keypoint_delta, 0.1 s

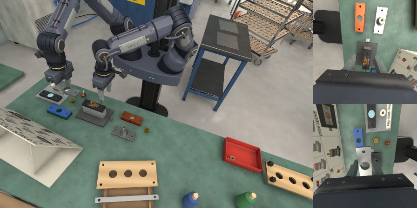R -324 598 595, 0 100 1, 31 -1 95, 40. L -145 603 596, 0 100 1, -32 0 -95, 54. Base. Camera 1576, 11 73 68, 99 -16 0

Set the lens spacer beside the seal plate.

R464534498502500508496501489 L457487504503499499502500499 B500500500
